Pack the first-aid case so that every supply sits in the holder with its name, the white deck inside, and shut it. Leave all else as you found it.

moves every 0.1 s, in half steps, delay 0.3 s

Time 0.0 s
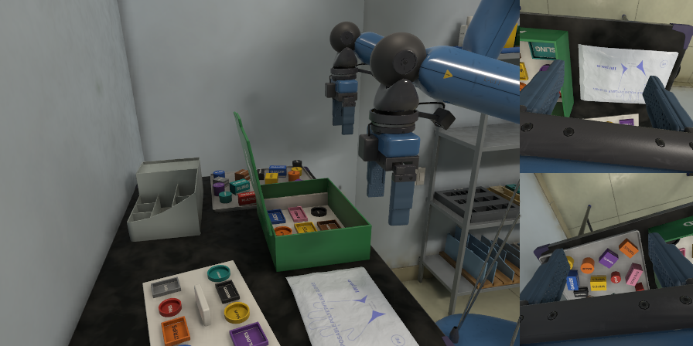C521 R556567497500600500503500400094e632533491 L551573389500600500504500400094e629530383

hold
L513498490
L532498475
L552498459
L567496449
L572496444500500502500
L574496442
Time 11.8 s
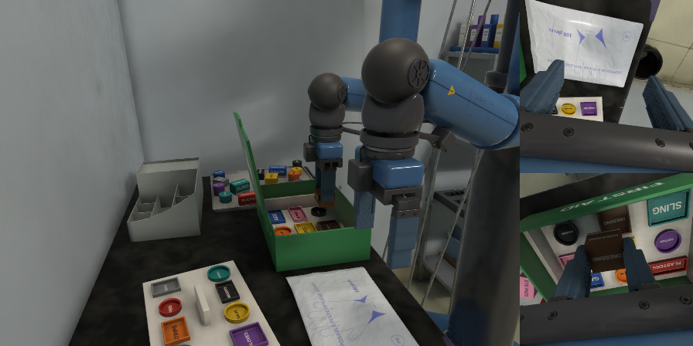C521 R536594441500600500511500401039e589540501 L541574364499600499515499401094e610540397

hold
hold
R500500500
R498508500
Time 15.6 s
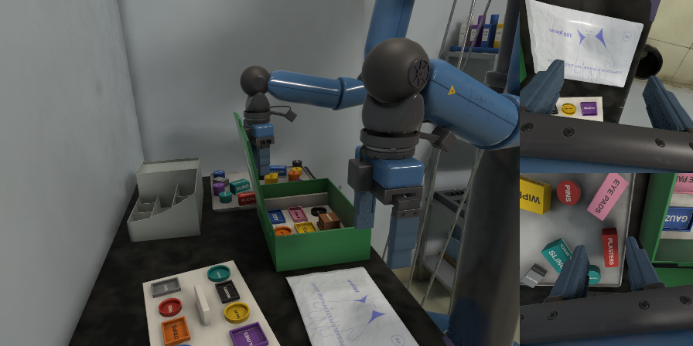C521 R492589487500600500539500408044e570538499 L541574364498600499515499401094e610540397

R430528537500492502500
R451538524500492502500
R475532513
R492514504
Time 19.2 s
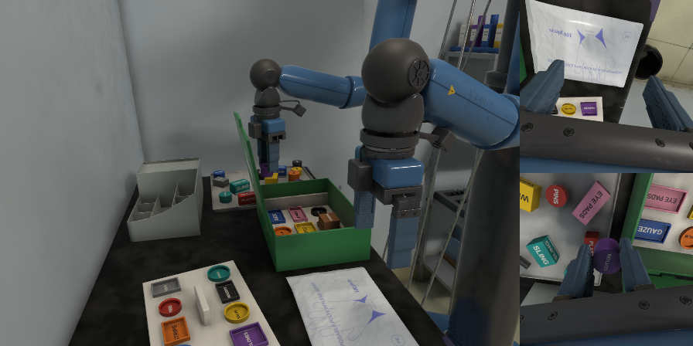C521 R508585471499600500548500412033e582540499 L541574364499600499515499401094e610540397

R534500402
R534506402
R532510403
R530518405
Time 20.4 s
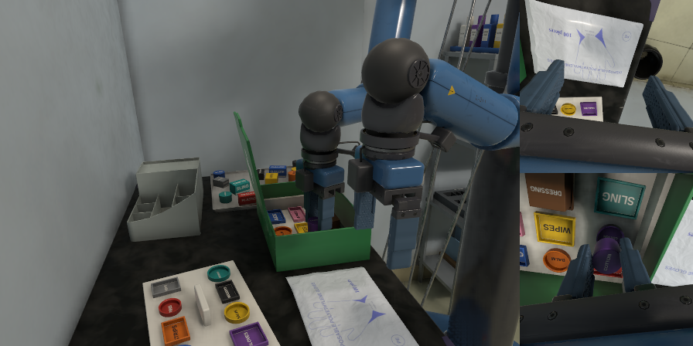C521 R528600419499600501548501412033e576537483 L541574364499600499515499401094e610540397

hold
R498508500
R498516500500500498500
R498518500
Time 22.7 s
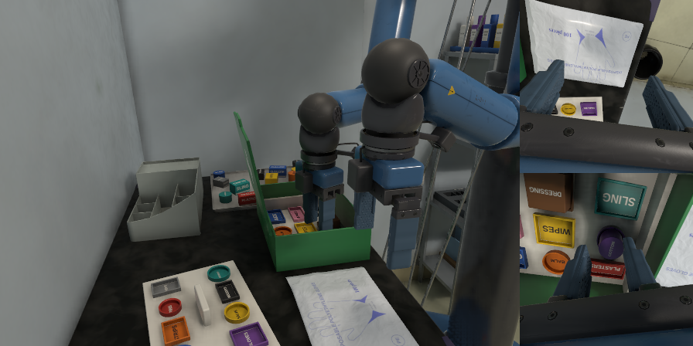C521 R528592426500600500550500413039e578538487 L541575364499600499515499401094e610540397

R503494610502492500500
R505498610502492500500
R503500610502492500500
R503502610502492500500
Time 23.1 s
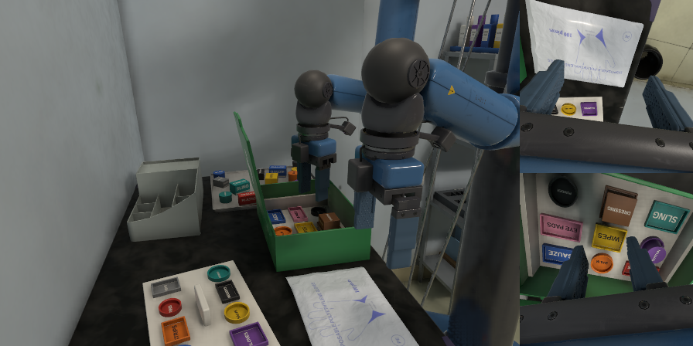C521 R528589450500600499555499417047e588540500 L541574364499600499515499401094e610540397

R503502610502492500500
R503500610502492502500
R503500610502490502500
R505502610502490500500
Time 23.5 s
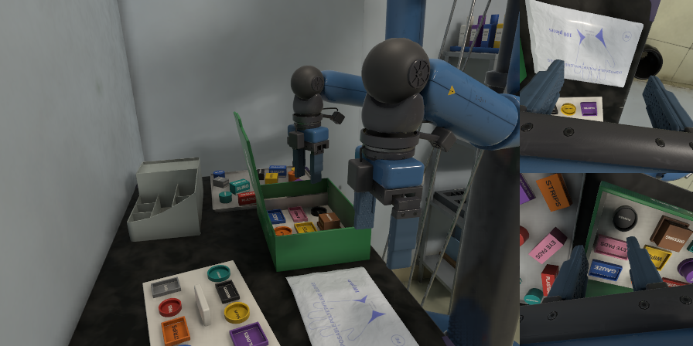C521 R528589471500600499560499420047e599539507 L541574364499600499515499401094e610540397

R505502610502492500500
R503502612502492500500
R503502612502492500500
R503502610502492500500
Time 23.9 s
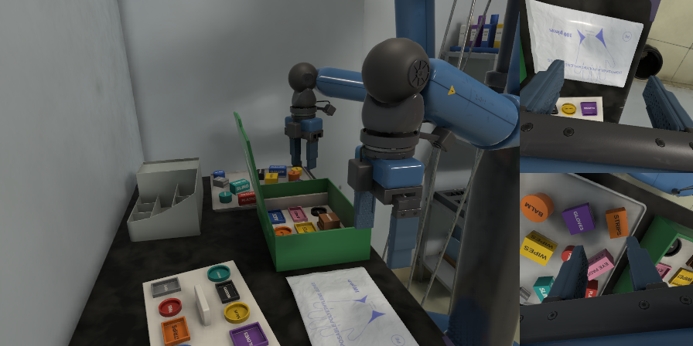C521 R529589498500600499566499425047e608538504 L541574364498600499515499401094e610540397

R503506610502492500500
R503512610502492500500
R503520608502490500500
R502530590502492500500
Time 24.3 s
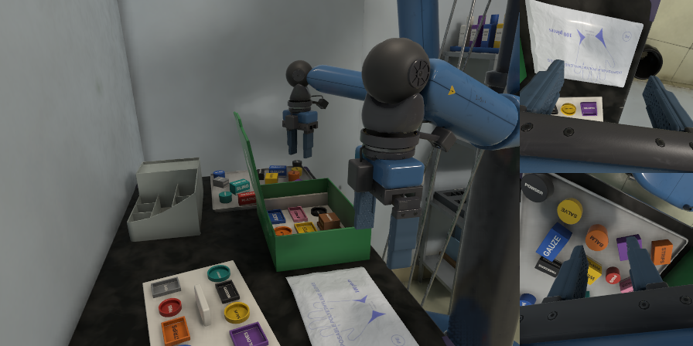C521 R529590523500600499570499429047e605539498 L541574364498600499515499401094e610540397

R503540562504494500500
R501534534
R501516514502498500500
hold
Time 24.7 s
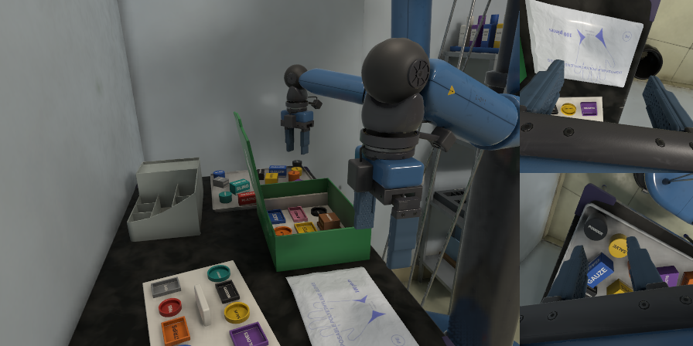C521 R529596538500600499574499433047e598540498 L540574364499600499515499401094e610540397

hold
R500516500500500500503
R500532500
R500532500502500500500
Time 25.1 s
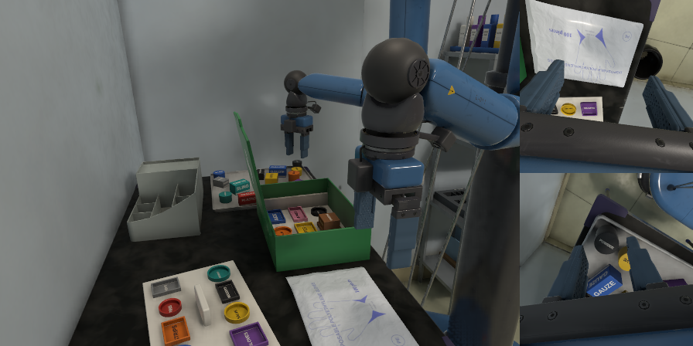C521 R529598540500600500575500433047e597540498 L541574364499600499515499401094e610540397

R500524500
R502518498
R500512500
hold
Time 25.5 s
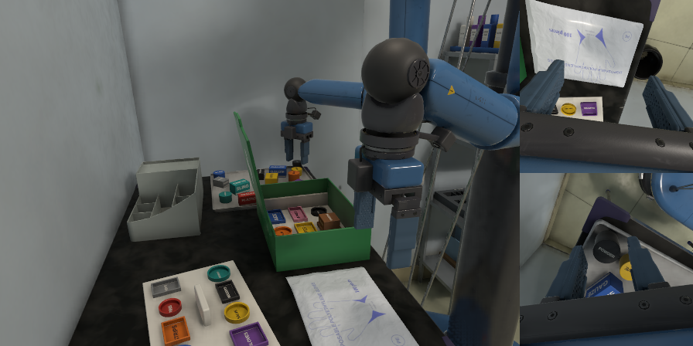C521 R529605540500600500575500433050e597540498 L540574364499600499515499401094e610540397

hold
R500500500500500500479
hold
hold
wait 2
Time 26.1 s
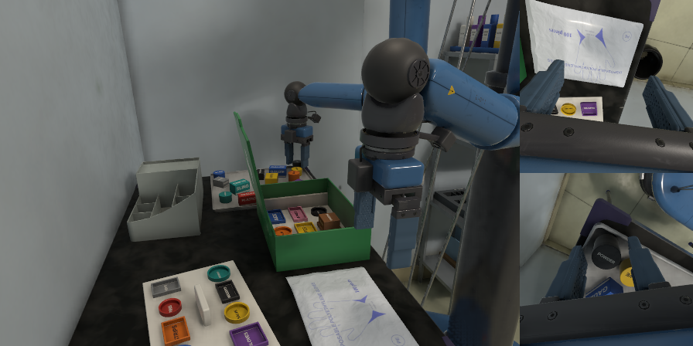C521 R529607540500600500575500433050e597540498 L541574364499600499515499401094e610540397

hold
R500494500
R500470494500504500500
R501444486500510500500
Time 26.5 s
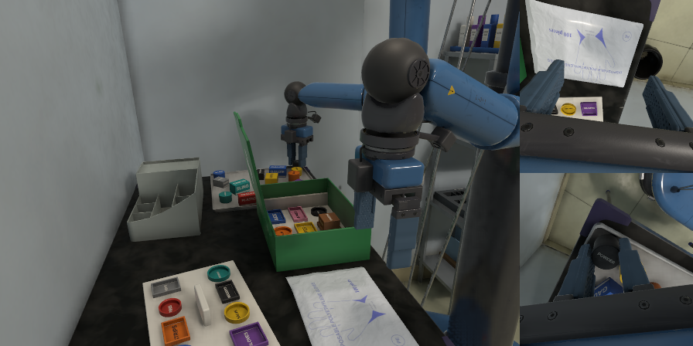C521 R529607540500600500575500433031e597540498 L541574364499600499515499401094e610540397

R503428466500514500500
R503426442500516500500
R505440420498516500500
R506458406498516500500
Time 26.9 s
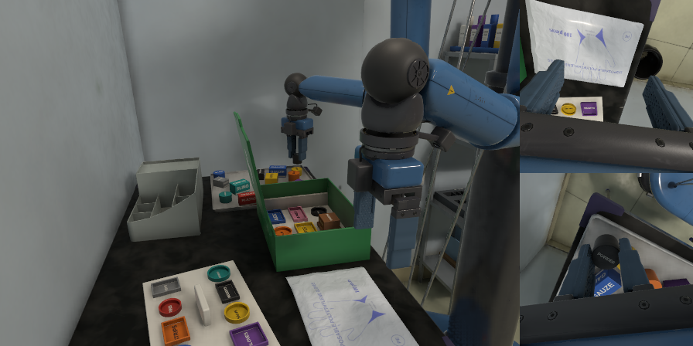C521 R529596536500600501570501429031e600539497 L540574364499600499515499401094e610540397

R506476398498516500500
R506488396498516500500
R503496394498518500500
R503500394498518500500
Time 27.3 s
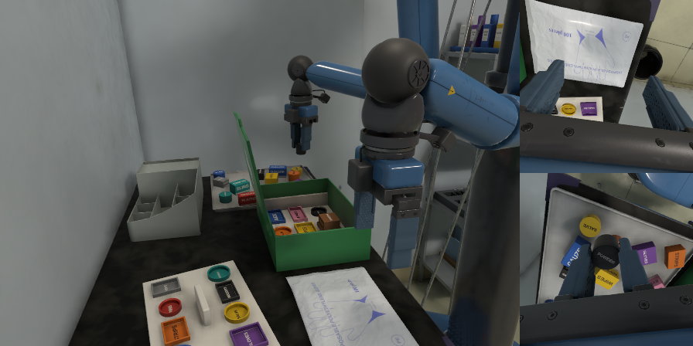C521 R531586516500600501561501420031e608538498 L541574364499600499515499401094e610540397

R505502392498516500500
R505500392498516500500
R503500392498518500500
R503502392498518500500
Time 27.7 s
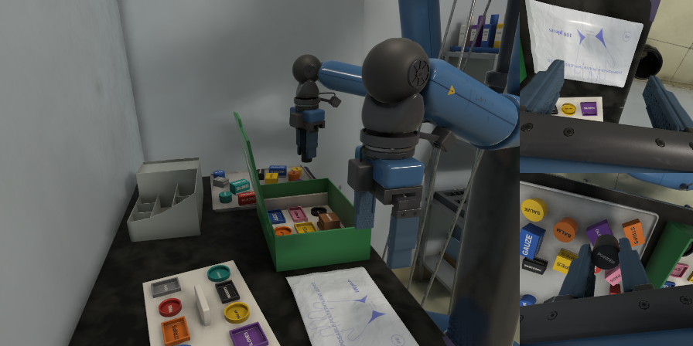C521 R532585493500600501550501413031e611538506 L541574364499600499515499401094e610540397

R505508394498516500500
R506518402498516500500
R503544432498512500500
R501568466498508498500
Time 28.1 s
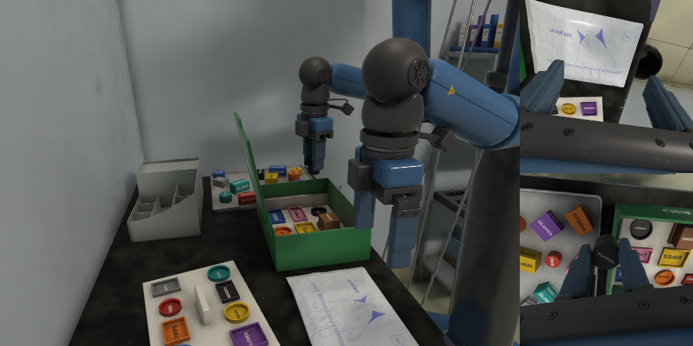C521 R534586467499600501536501407031e602539509 L541574364499600499515499401094e610540397

R499566488
R500550496498502500500
R500526500
hold
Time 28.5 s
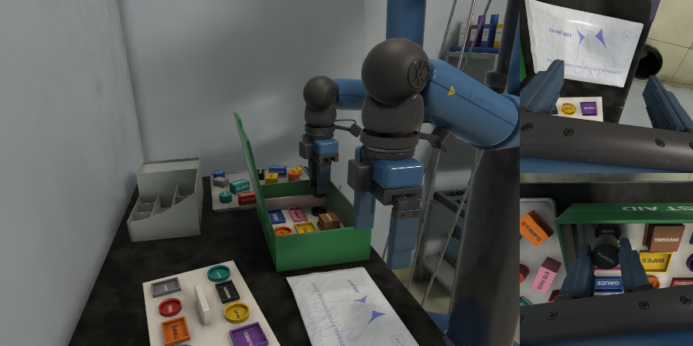C521 R535598460500600501532501405031e598540508 L541574364499600499515499401094e610540397

R500500500
hold
hold
R500508500
R502516500500498500500
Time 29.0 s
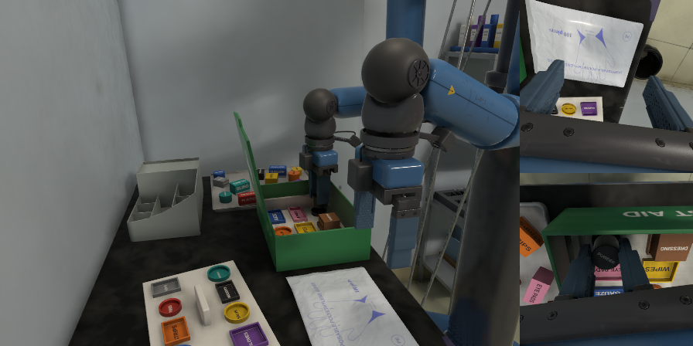C521 R535601460500600500531500405031e598539508 L541574364499600499515499401094e610540397

R502518500
R500518500
R500512500
R500508500
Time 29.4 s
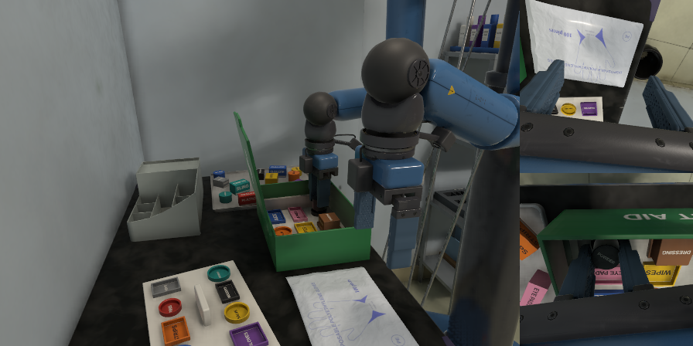C521 R535605460500600500532500405031e598539508 L541574364499600499515499401094e610540397

hold
hold
R500500500500500500506
hold
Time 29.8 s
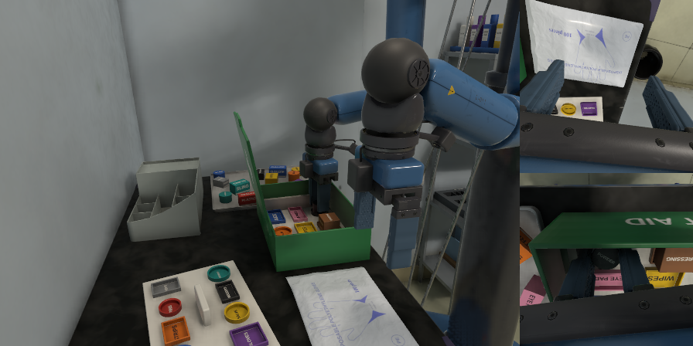C521 R535606460500600500532500405031e598540508 L541574364499600499515499401094e610540397

hold
hold
R500494500
R500470500
R500446502500502500500
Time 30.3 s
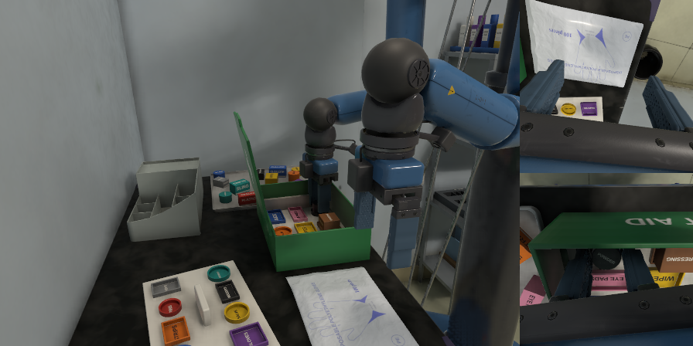C521 R535606460500600500532500405037e598540508 L541574364499600499515499401094e610540397

R497426512500506500500
R493420528500512500500
R484444557500516500500
R476472583500516500510
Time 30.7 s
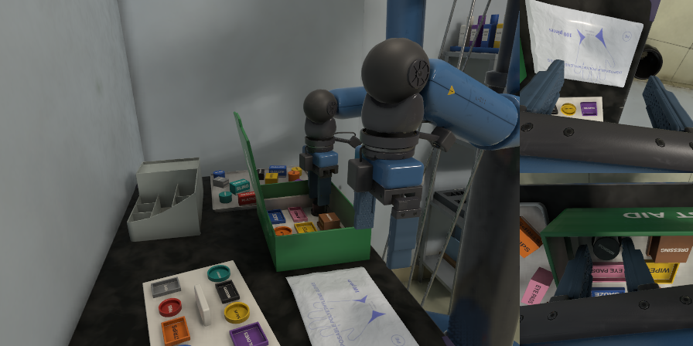C521 R534598460500600500531500405037e599539508 L541574364499600499515499401094e610540397

R472490595500516500500
R470498599500516500500
R470502599502516500500
R472502597502516500500 L500500500
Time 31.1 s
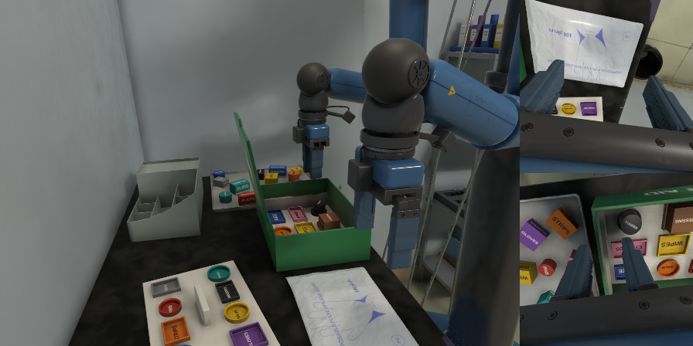C521 R529587477500600499518499402042e603539507 L541574364499600499515499401094e610540397

R470502599502516500500
R470504599502518500500
R470508599502518500500
R470512599502516500500
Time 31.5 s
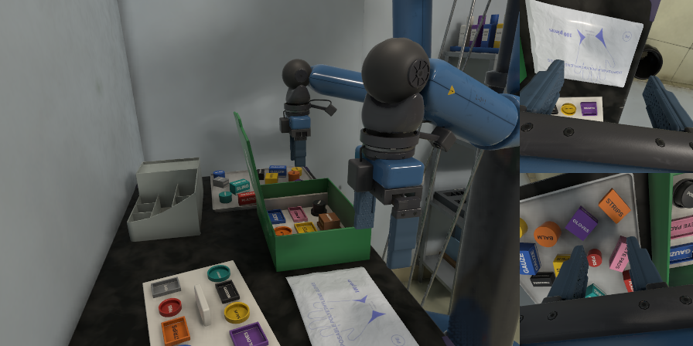C521 R523587496500600499507499400047e601539503 L541574364498600499515499401094e610540397

R472522593502516502500
R474532585502514502500
R481540561502512500500
R489544534502510500500
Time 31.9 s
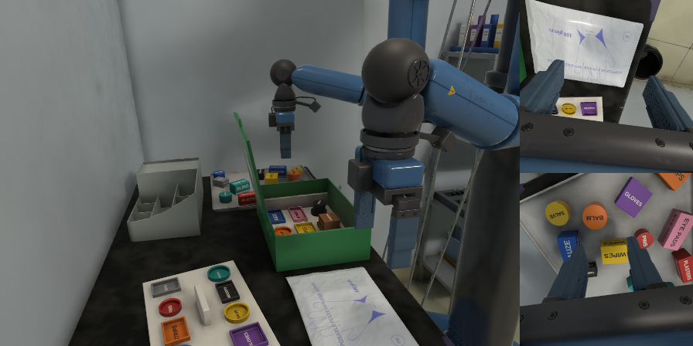C521 R516589517500600499494499400047e593540502 L541574364498600499515499401094e610540397

R497530516502506500500
hold
hold
hold
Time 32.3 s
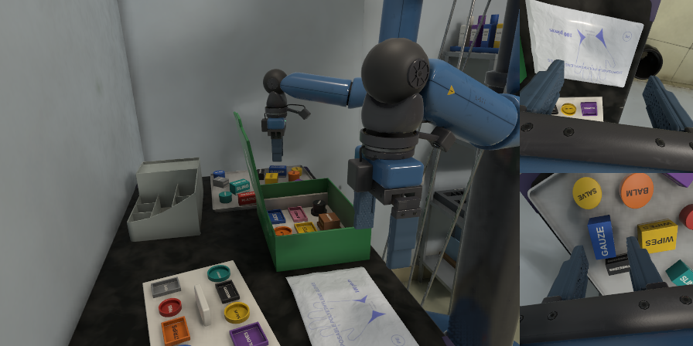C521 R513598528500600499486499401047e588540503 L540574364499600499515499401094e610540397

R500516500
R500532500
R498532500
R498526500
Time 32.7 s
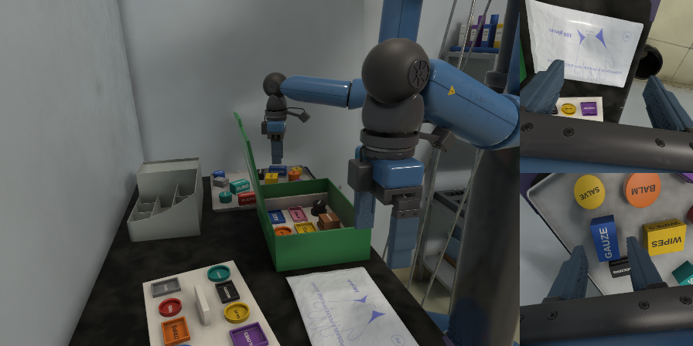C521 R513598529499600500485500401047e589540503 L541574364499600499515499401094e610540397

R500518500
R502512500
hold
hold
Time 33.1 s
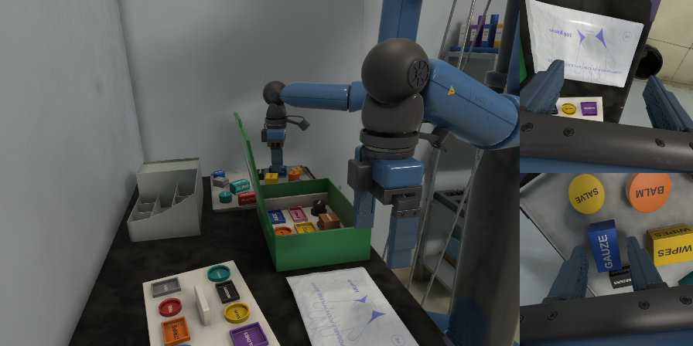C521 R512605529500600500486500401047e588540503 L540574364499600499515499401094e610540397

R500500500502500500480
hold
hold
hold
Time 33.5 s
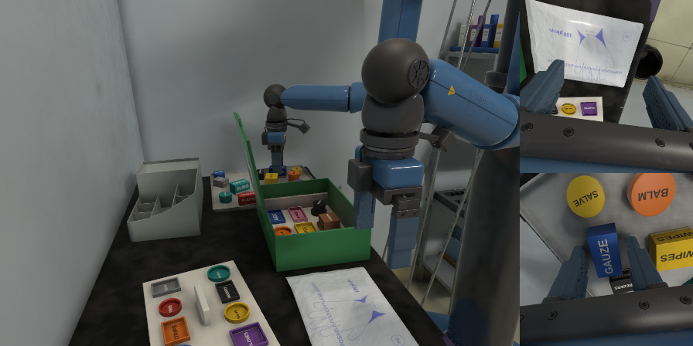C521 R513606529500600500486500401047e588540503 L541574364499600499515499401094e610540397

hold
hold
R500494500500502500500
R500470496498512500500
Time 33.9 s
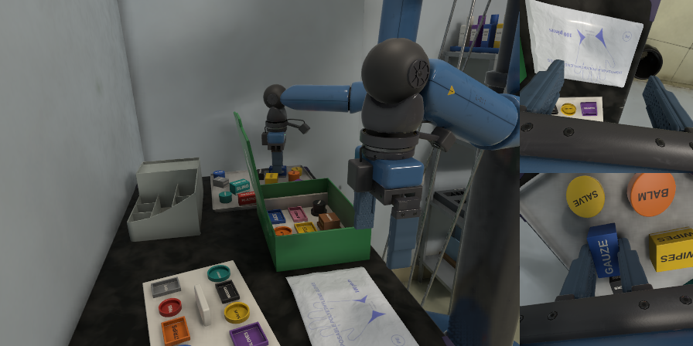C521 R513607529500600501486501401029e588540503 L541574364499600499515499401094e610540397

R500444490498524500500
R497432476500530500500
R496430458500534500500
R495440440498536500500
R495452428498536500500
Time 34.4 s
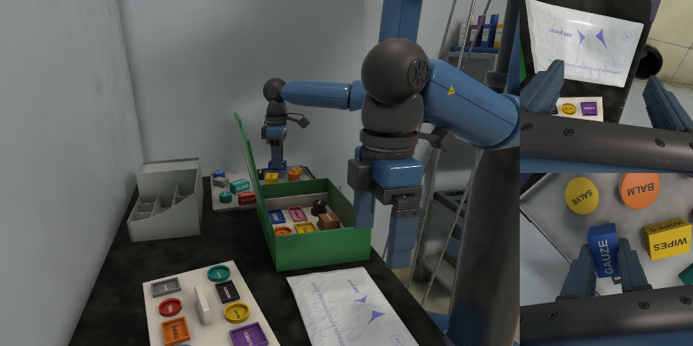C521 R512598527499600500473500404029e589540503 L540574364499600499515499401094e610540397

R493466420498536500500
R492480416498536500500
R492490414498534500500
R492494412498534500500
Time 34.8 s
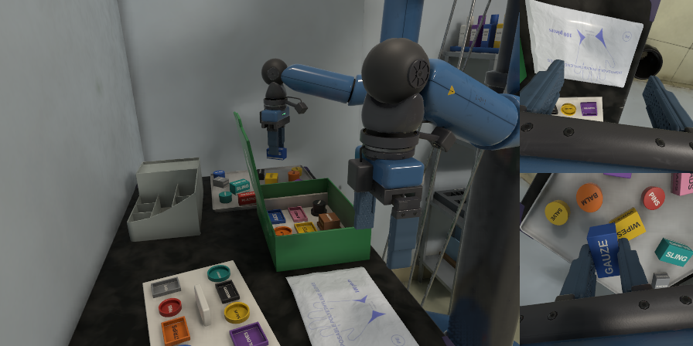C521 R511585513499600500448499415029e590540502 L541575364499600499515499401094e610540397

R492498410498536502500
R492500412496536502500
R492502412496536500500
R490502410498536500500
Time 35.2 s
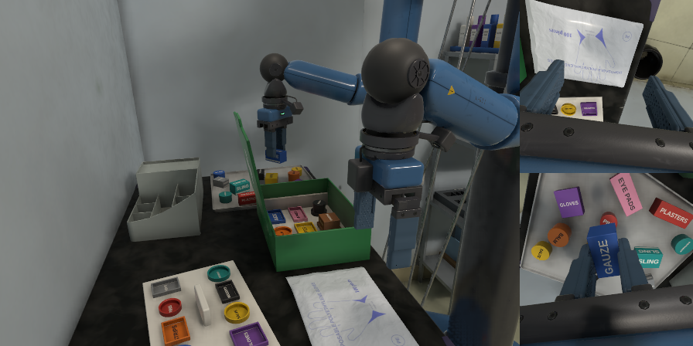C521 R510583491498600500424499435029e589540502 L541574364499600499515499401094e610540397

R490500410498536502500
R492502412498536502500
R492516418498536500500
R493532428498534500500
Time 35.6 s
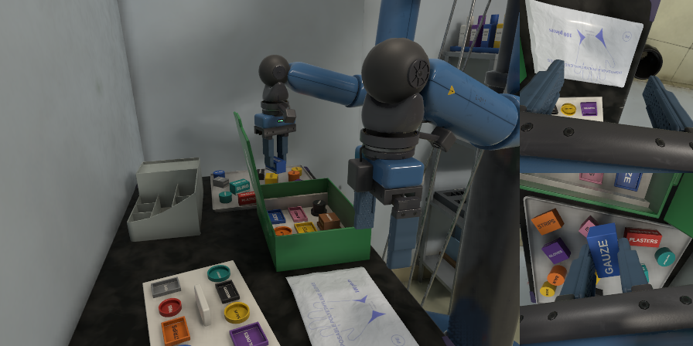C521 R508583471497600500409497458029e583540500 L541574364499600499515499401094e610540397

R494552454498526502500
R497568482498518502500
R500564498
R500548500500502500500
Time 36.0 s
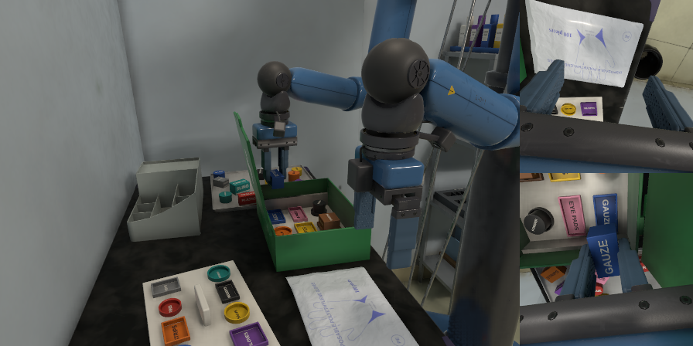C521 R508590456497600500402497481029e579539496 L541575364499600499515499401094e610540397

R500526500
hold
hold
hold
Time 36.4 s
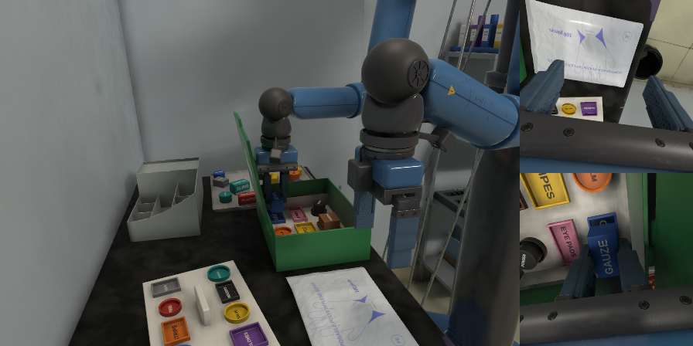C521 R507601456497600500401497486029e579539496 L541574364499600499515499401094e610540397

R500508502498500500500
R500518502
R500520500
R500516500
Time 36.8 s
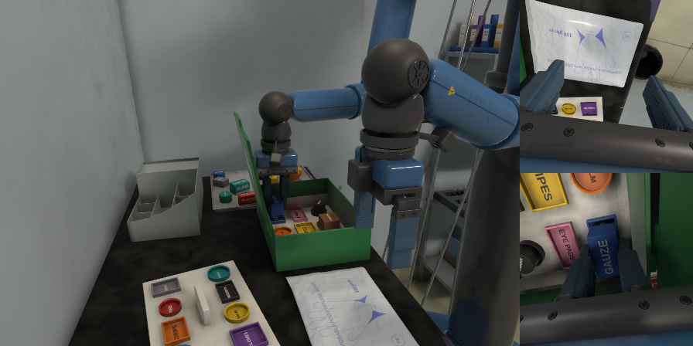C521 R507601456496600500401496485029e579539496 L541575364499600499515499401094e610540397

R500512500
R500508500
hold
hold
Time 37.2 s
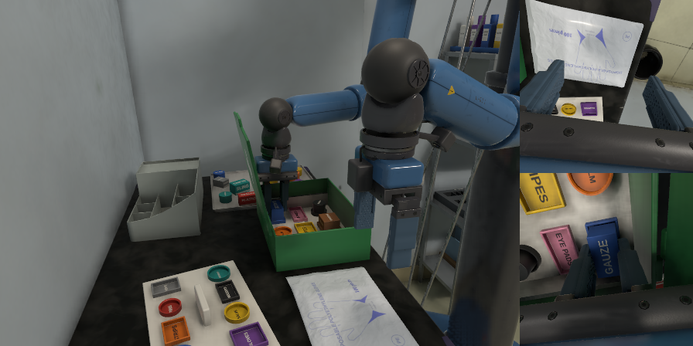C521 R507605456497600499401496485029e579539496 L540575364499600499515499401094e610540397

R500500500500500500505
hold
hold
hold
R502494500
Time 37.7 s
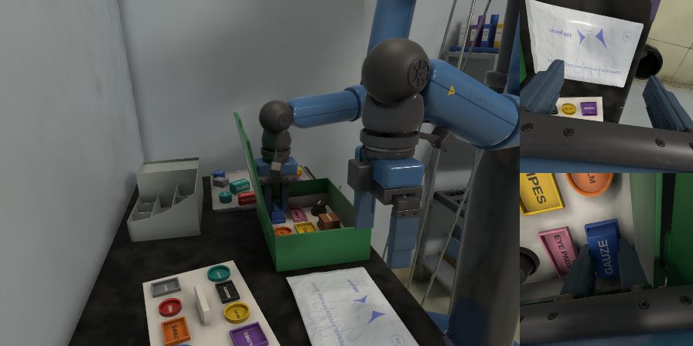C521 R507606456497600499401497486031e578539496 L541574364499600499515499401094e610540397

R502470500
R500444504
R501428518500502500500
R502428538500506500500
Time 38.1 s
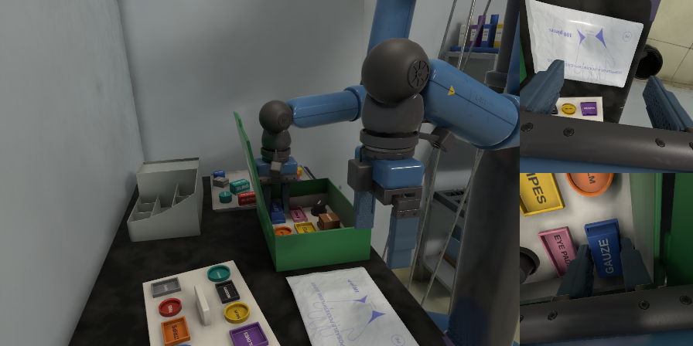C521 R508605456497600499401497486034e579539496 L540575364499600499515499401094e610540397

R501454570500512498500
R502484596500514496519
R501498606502514498500
R501502606502514498500
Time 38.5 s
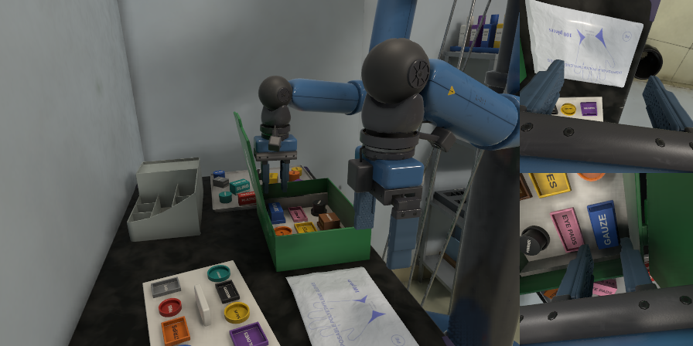C521 R507590462496600499401496489034e582539498 L541575364499600499515499401094e610540397

R503504606502514498500
R503508606502514498500
R502516604500512498500
R502526596500512498500
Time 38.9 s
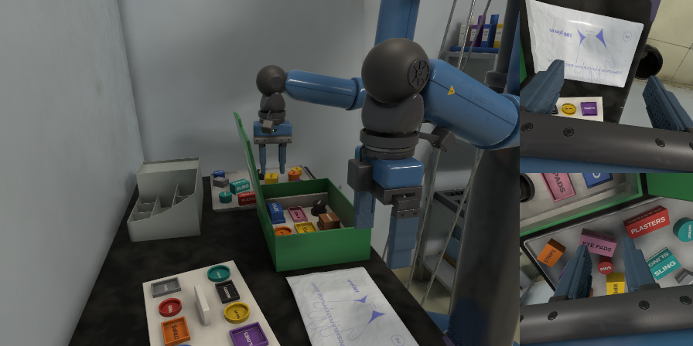C521 R507589488498600499400498501053e586540502 L541574364499600499515499401094e610540397

R501536570502512498500
R500542542502508500500
R501528520502504500500
R500510506
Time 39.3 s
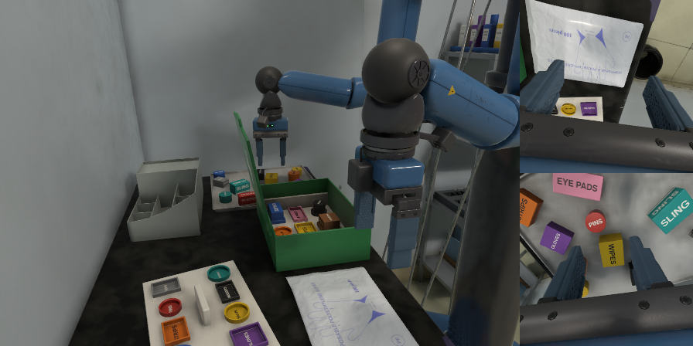C521 R507595508500600499401500511053e587540503 L541574364498600499515499401094e610540397

hold
hold
R502516500
R500530502
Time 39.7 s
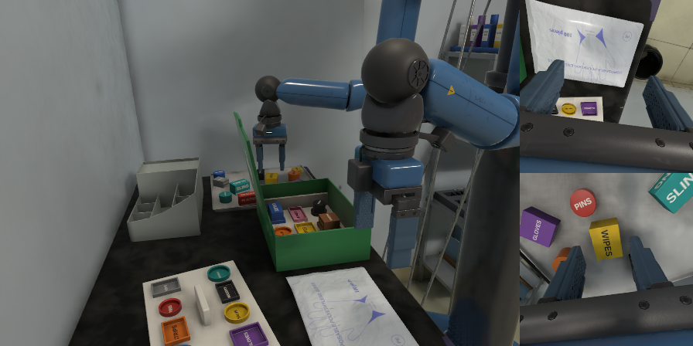C521 R507598510500600500401500512053e587540503 L541575364499600499515499401094e610540397

R500532502
R500526500
R500518500
R500510500
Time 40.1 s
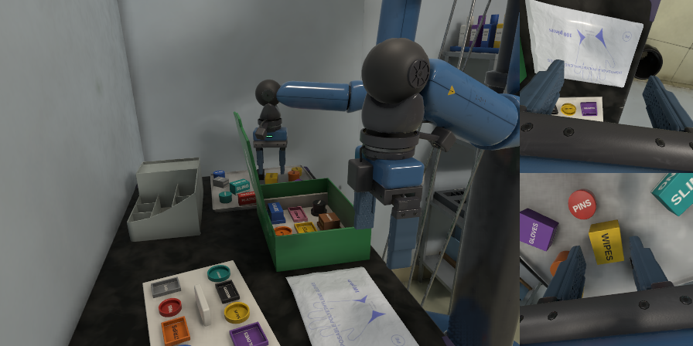C521 R507603510500600500401500512053e586540503 L541574364499600499515499401094e610540397

R500506500
hold
hold
R500498500500498500480
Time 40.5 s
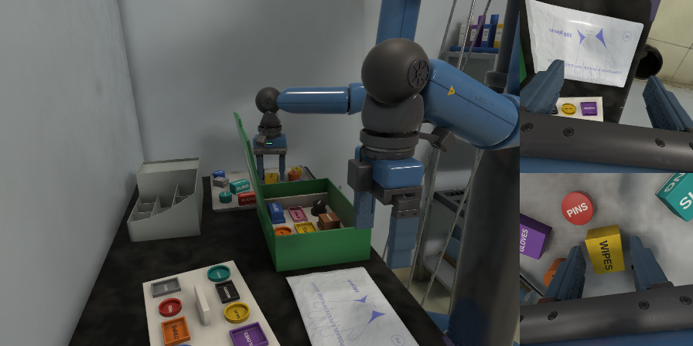C521 R507606510500600500401500512053e586540503 L541575364499600499515499401094e610540397

hold
hold
hold
hold
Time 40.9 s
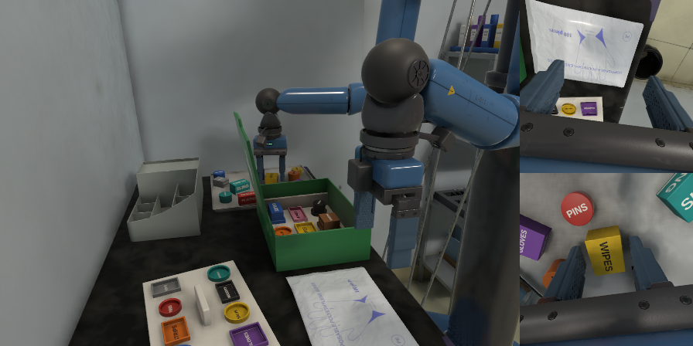C521 R507606510500600500401500512053e586540503 L541575364499600499515499401094e610540397

hold
R500496498
R502470496500498500500
R503442488500496500500
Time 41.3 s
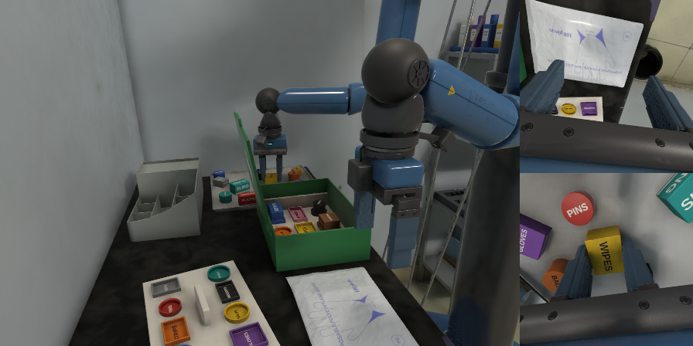C521 R507606510500600500401500512035e586540503 L541574364499600499515499401094e610540397

R509428466500494500500
R513426441500492500500
R517440421500492500500
R518458407500492498500
